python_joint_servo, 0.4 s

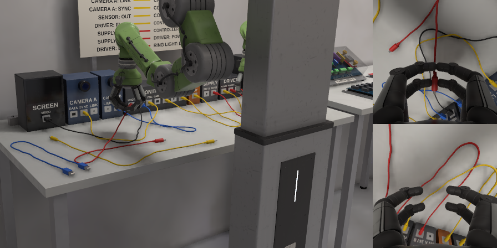R joints 28 -18 76 54 59 -146 -84, 438 -391 74, 0 0 -100, -42 91 0, 40, tips 18 -28 131, 18 28 130, -18 28 131, -18 -28 131. L joints -3 -38 89 63 119 149 -20, 426 179 90, 1 1 -100, 79 62 1, 0, tips 18 9 130, 18 -4 130, -18 -12 130, -18 13 130. Torso joints 729. Base. Camera -959 972 551, 76 -57 -30, -60 -80 2
right.servo_j([0.496, -0.317, 1.323, 0.946, 1.026, -2.552, -1.472])
right.gripper.move(0.040)
right.move_thumb(0.018, -0.028, 0.131)
right.move_index(0.018, 0.028, 0.130)
right.move_middle(-0.018, 0.028, 0.131)
right.move_ring(-0.018, -0.028, 0.131)
left.servo_j([-0.058, -0.664, 1.546, 1.096, 2.073, 2.596, -0.341])
left.gripper.move(0.000)
left.move_thumb(0.018, 0.009, 0.130)
left.move_index(0.018, -0.004, 0.130)
left.move_middle(-0.018, -0.012, 0.130)
left.move_ring(-0.018, 0.013, 0.130)
torso.move(0.729)
base.move(0.000, 0.000, 0.000)

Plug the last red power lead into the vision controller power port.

right.servo_j([0.497, -0.329, 1.360, 0.917, 1.019, -2.543, -1.479])
right.gripper.move(0.041)
left.servo_j([-0.301, -0.850, 1.553, 1.287, 2.047, 2.635, -0.469])
left.move_thumb(0.018, 0.007, 0.130)
left.move_index(0.018, -0.002, 0.128)
left.move_middle(-0.018, -0.009, 0.129)
left.move_ring(-0.018, 0.010, 0.129)
torso.move(0.725)
